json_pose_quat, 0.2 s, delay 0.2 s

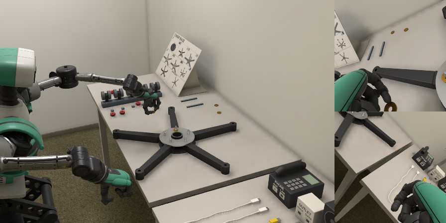R 354 -456 183, 0 -1 -100, 96 27 0, 17, tips 16 24 106, 17 69 108, 6 44 75, -10 40 67, -19 34 62. L 687 173 109, 6 -1 -100, -87 -49 -4, 9, tips 18 -30 107, 18 -63 109, 6 -44 64, -10 -42 57, -21 -41 52. Base. Camera 182 -1361 954, 31 83 -46, 93 -37 -3
{"right": {"position": [0.354, -0.456, 0.183], "rotation": [0.002, 0.605, 0.796, -0.002], "gripper": 0.017, "thumb": [0.016, 0.024, 0.106], "index": [0.017, 0.069, 0.108], "middle": [0.006, 0.044, 0.075], "ring": [-0.010, 0.040, 0.067], "little": [-0.019, 0.034, 0.062]}, "left": {"position": [0.687, 0.173, 0.109], "rotation": [0.008, -0.862, 0.507, -0.028], "gripper": 0.009, "thumb": [0.018, -0.030, 0.107], "index": [0.018, -0.063, 0.109], "middle": [0.006, -0.044, 0.064], "ring": [-0.010, -0.042, 0.057], "little": [-0.021, -0.041, 0.052]}, "base": [0.000, 0.000, 0.000]}

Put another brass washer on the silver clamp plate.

{"right": {"thumb": [0.017, 0.024, 0.107], "middle": [0.006, 0.044, 0.074]}, "left": {"position": [0.700, 0.082, 0.100], "rotation": [0.007, -0.827, 0.561, -0.044], "gripper": 0.000, "thumb": [0.018, -0.033, 0.105], "index": [0.019, -0.058, 0.106], "middle": [0.006, -0.045, 0.064], "ring": [-0.010, -0.041, 0.058]}}
